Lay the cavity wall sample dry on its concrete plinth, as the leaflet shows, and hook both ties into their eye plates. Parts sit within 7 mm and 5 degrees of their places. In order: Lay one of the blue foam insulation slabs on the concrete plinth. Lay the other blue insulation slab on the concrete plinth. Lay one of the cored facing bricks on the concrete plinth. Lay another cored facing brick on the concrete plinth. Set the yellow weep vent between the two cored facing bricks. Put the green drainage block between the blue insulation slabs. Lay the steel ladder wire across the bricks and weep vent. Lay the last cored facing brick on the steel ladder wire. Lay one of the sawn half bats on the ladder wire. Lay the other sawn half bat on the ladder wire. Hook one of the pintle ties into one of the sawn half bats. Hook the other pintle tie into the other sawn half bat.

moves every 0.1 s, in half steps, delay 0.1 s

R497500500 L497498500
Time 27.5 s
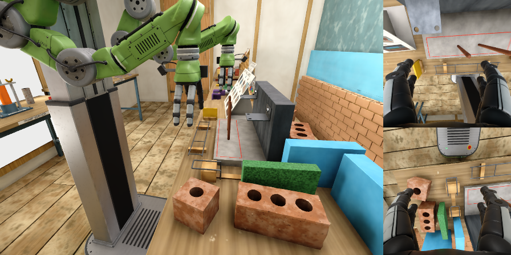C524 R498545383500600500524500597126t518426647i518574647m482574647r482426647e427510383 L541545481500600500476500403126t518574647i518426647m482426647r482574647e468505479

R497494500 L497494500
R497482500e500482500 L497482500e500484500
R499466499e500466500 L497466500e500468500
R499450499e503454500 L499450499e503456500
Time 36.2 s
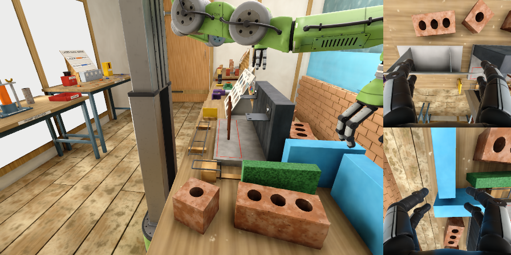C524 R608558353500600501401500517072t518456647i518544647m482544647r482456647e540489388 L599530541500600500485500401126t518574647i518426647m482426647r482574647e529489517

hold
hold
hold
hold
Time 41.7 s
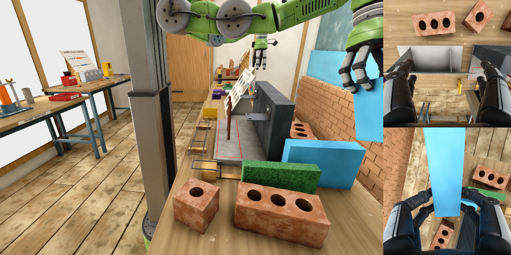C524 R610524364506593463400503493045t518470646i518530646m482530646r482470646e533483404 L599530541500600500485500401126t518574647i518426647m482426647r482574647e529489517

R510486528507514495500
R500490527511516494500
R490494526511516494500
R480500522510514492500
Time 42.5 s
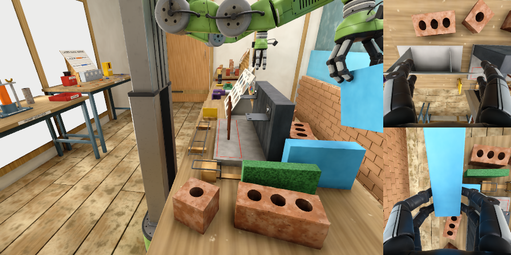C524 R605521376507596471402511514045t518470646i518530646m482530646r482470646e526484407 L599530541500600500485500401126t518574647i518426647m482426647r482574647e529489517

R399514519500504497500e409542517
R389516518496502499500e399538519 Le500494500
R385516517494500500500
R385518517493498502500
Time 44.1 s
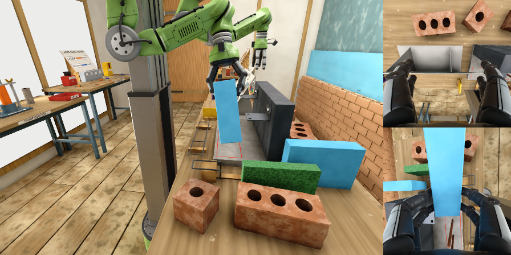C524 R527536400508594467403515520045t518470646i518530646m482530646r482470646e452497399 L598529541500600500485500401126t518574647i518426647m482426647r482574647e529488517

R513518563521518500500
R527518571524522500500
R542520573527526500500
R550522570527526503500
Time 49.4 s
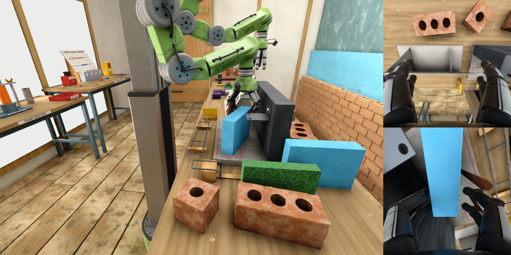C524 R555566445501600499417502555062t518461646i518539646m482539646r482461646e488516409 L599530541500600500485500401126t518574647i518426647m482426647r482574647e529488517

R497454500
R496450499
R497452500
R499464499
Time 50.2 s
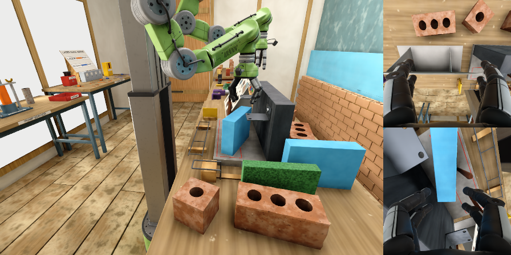C524 R555553445501600499417502555062t518461646i518539646m482539646r482461646e490512410 L599530541500600500485500401126t518574647i518426647m482426647r482574647e529488517

R490494499t500494500i500506500m500506500r500495500
R476486500499502499500t500489500i500511500m500511500r500489500
R460474499500504497500t500484500i500516500m500516500r500484500
R445466495501506496500t500484500i500518500m500518500r500482500
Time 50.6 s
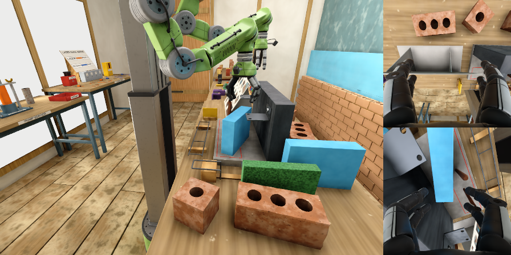C524 R551550445502600498417503556082t518451646i518548646m482549646r482451646e487511408 L599530541500600500485500401126t518574647i518426647m482426647r482574647e529488517

R432462489501506496500t500482500i500519500m500519500r500481500
R420466484501502496500i500514500e444472446
R408478479500494497500t500492500
R397494476497486500500t500497500m500503500
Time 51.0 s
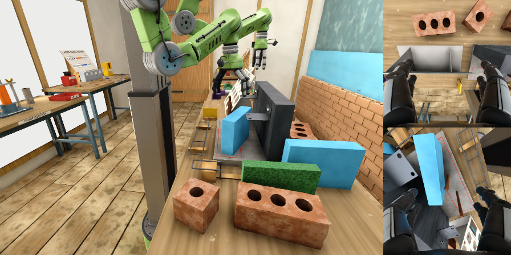C524 R537544443506600499419505558118t518433646i518567647m482566647r482434647e479508400 L599530541500600500485500401126t518574647i518426647m482426647r482574647e529488517

R397510476496482504500t500499500
R404524478497480506500
R418540480497478506500
R433550485499478507500
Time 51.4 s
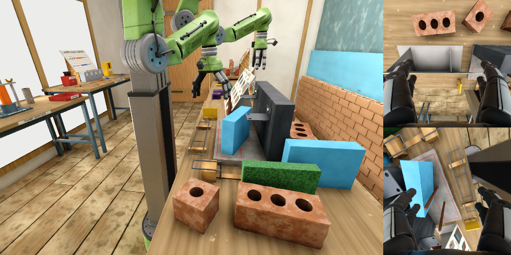C524 R517547438505600498412506547121t518432646i518568646m482568647r482433647e470504381 L598530541500600500485500401126t518574647i518426647m482426647r482574647e529488517

R450564490500480506500
R463578493500480503500
R476590497501480499500
R490600499500480494500
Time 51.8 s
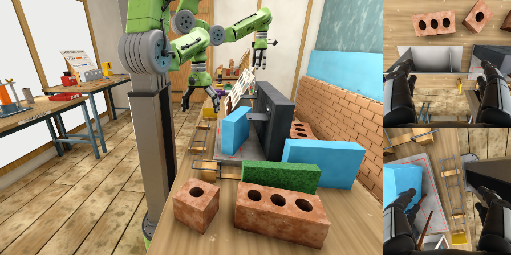C524 R507561436503600497405504532121t518432646i518568646m482568647r482433647e474503368 L599530541500600500485500401126t518574647i518426647m482426647r482574647e529488517

R501604499500482492500
R510600501499482489500
R516586501499486489500
R520570502501490490500
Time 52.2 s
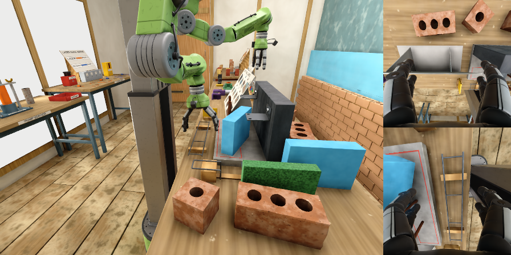C524 R508582436510599497402510519121t518432646i518568647m482568647r482433647e480504365 L599530541500600500485500401126t518574647i518426647m482426647r482574647e529488517

R521552498501494493500
R521532495
R522514490
R527504482
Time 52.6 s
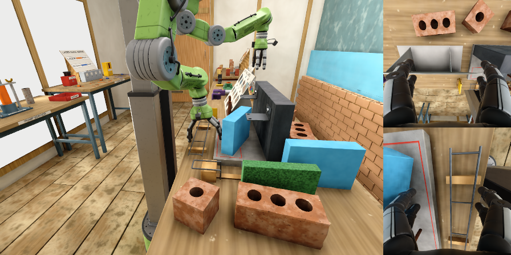C524 R513592435514599497402514516121t518432646i518568647m482568647r482433647e478506368 L599530541500600500485500401126t518574647i518426647m482426647r482574647e529488517

R533500476
R534500474
R536500476
R539498478
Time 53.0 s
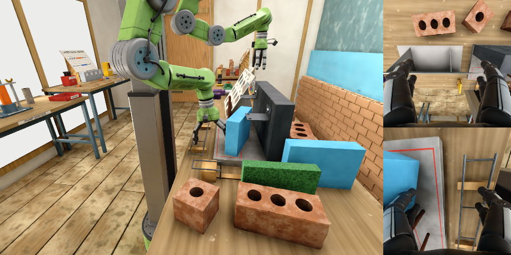C524 R520593430513599498402513516121t518432646i518568647m482568647r482433647e464506376 L598530541500600500485500401126t518574647i518426647m482426647r482574647e529488517

R539498481
R540500483
R539500484
R536498490
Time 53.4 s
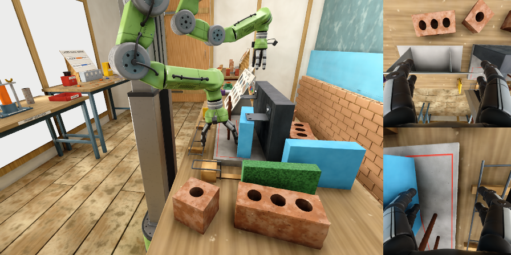C524 R529592426514599498402514516121t518432646i518568647m482568647r482433647e457508388 L598530541500600500485500401126t518574647i518426647m482426647r482574647e529488517

R534498493
R535500494
R532500494
R528498496
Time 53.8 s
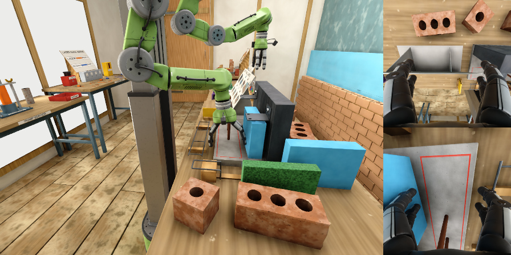C524 R536592425514599498402514516121t518432646i518568647m482568647r482433647e458511397 L599530541500600500485500401126t518574647i518426647m482426647r482574647e529488517

R520498496
hold
R494500500
R482500502r500499500
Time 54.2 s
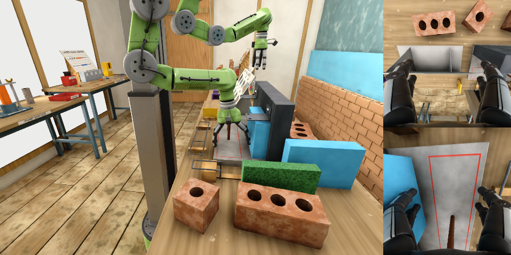C524 R539592424514599498402514516120t518432647i518568647m482568647r482433647e460512400 L599530541500600500485500401126t518574647i518426647m482426647r482574647e529488517

R469500504
R462500506
R466500504
hold
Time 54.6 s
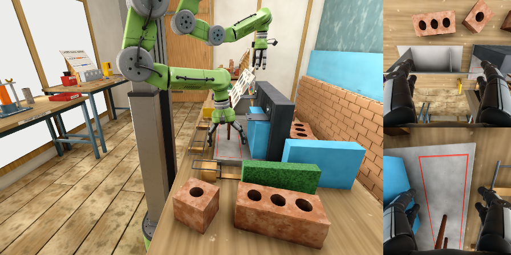C524 R533592425514599497402514516121t518432647i518568647m482568647r482432647e458510395 L599530541500600500485500401126t518574647i518426647m482426647r482574647e529488517

hold
hold
hold
hold
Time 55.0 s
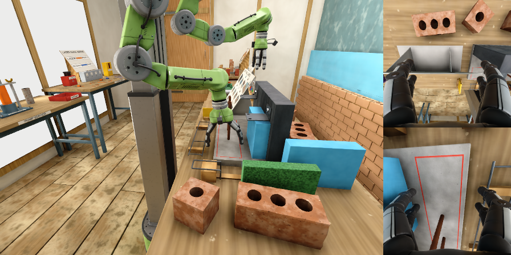C524 R532592425514599498402514516121t518432647i518568647m482568647r482432647e457509394 L599530541500600500485500401126t518574647i518426647m482426647r482574647e529488517

hold
R493482499t500503500i500497500m500497500r500503500
R487462499t500509500i500491500m500492500r500509500
R476446497500504500500t500512500i500488500m500488500r500512500
R464434495501508501500t500510500i500488500m500489500r500512500
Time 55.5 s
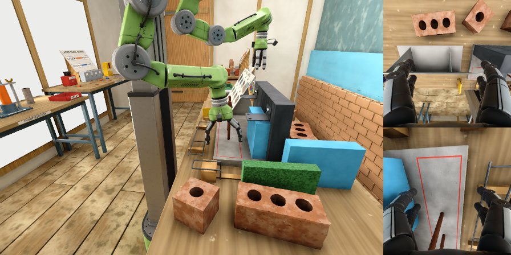C524 R531588425514599498402514516114t518435647i518565647m482565647r482435647e456508392 L599530541500600500485500401126t518574647i518426647m482426647r482574647e529488517

R456418492501514501500t500506500i500488500m500489500r500512500
R456408492501518501500t500504500i500488500m500488500r500512500
R467408492503522500500t500505500i500495500m500489500r500505500
R484414494503524500500t500506500i500495500m500495500r500505500
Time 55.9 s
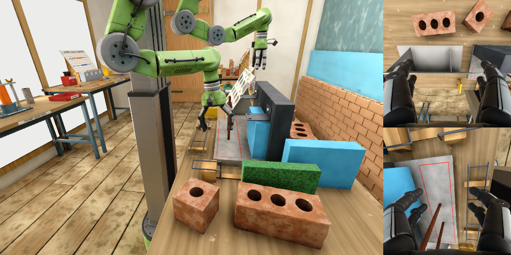C524 R523572424514599497404514525088t518446647i518550647m482551647r482450647e451501384 L598530541500600500485500401126t518574647i518426647m482426647r482574647e529488517

R507424495503524497500t500508500i500497500m500497500r500503500e498502509
R528428499501526496500t500499500i500494500m500495500r500506500
R554430500503530494500t500507500i500481498m500482498r500519498
R575430501503532494500t500502500i500499500m500499500r500501500
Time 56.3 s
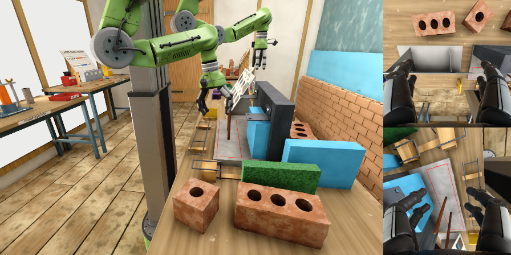C524 R524555423516599497410515542076t518453647i518545647m482544647r482455647e449500384 L598530541500600500485500401126t518574647i518426647m482426647r482574647e529488517

R589434500502534491500t500507500i500496500m500496500r500504500
R598438500502534491500t500501500i500509501m500509501r500491501
R600444497505534491500m500506500
R602446495507536493500t500499500
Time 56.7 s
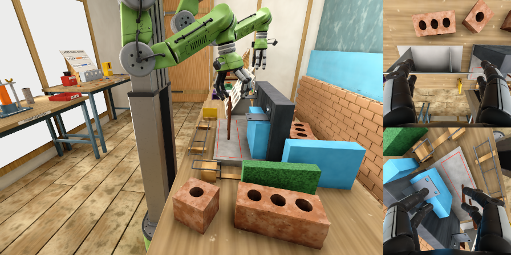C524 R544540423521598496426519565067t518457647i518540647m482540647r482460647e468509403 L598530541500600500485500401126t518574647i518426647m482426647r482574647e529488517

R599450493507536493500t500499500
R593452490510536492500
R586456486511538494500
R577460481510538495500
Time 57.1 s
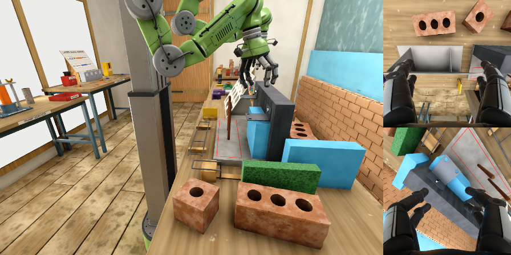C524 R563531422523597496444517581071t518456647i518543647m482544647r482456647e484510410 L599530541500600500485500401126t518574647i518426647m482426647r482574647e529488517

R568468473511538497500
R565478464511538499500
R562490456511536502500
R560502446510534504500
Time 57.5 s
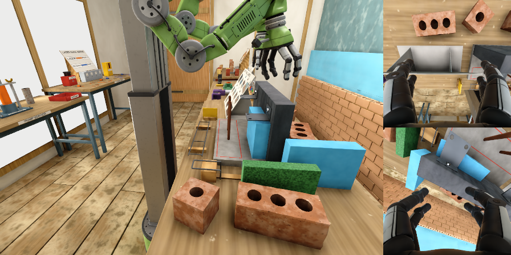C524 R579524417523597497469510594072t518456647i518544647m482544647r482456647e501506413 L599530541500600500485500401126t518574647i518426647m482426647r482574647e529488517

R559518438509532505500
R560532431509530508500
R560544425506526511500
R560552419503522511500
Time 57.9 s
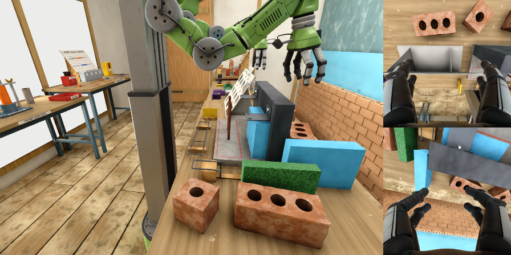C524 R592528405517598500492502600072t518456647i518544647m482544647r482456647e516506410 L599530541500600500485500401126t518574647i518426647m482426647r482574647e529488517

R557560422502520510500
R556564424500518508500
R550568427500516508500
R546570431500512508500
